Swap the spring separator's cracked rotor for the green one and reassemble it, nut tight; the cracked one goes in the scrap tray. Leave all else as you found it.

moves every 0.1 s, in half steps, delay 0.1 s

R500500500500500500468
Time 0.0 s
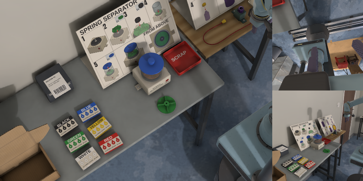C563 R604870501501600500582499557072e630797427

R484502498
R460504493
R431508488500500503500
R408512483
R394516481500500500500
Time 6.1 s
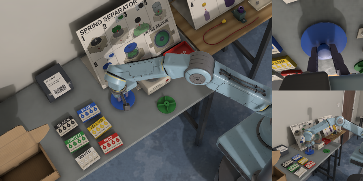C563 R469931460500600500582500557026e545851449

hold
hold
R498496499
R495478496
R492456494500500500480
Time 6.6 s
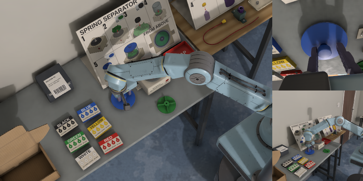C563 R469930460500600500582500557040e545850449

R497428498
R505410506
R521398518
R534400528
R552414541e550442520
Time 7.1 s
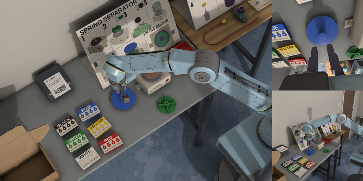C563 R471908462500600500582501557020e552840448

R565430554e560440527
R573464562501498498500e561446528
R574494561
R554528545500500500500
R531550526
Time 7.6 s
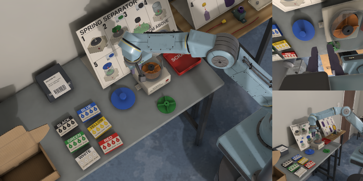C563 R489897477500600500582500557020e566827456

R513554510
R505540504500500500494
R505520504
R508508506
R506500505
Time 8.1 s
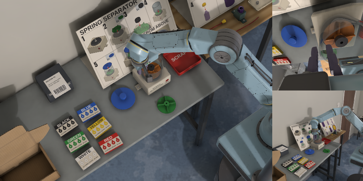C563 R492907479500600500582500557014e566828458

hold
hold
R503500500500500500486
hold
R500500500
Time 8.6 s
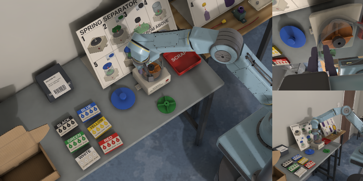C563 R493907480500600500582500557003e567828458

hold
hold
R500500500
hold
hold
R500474500
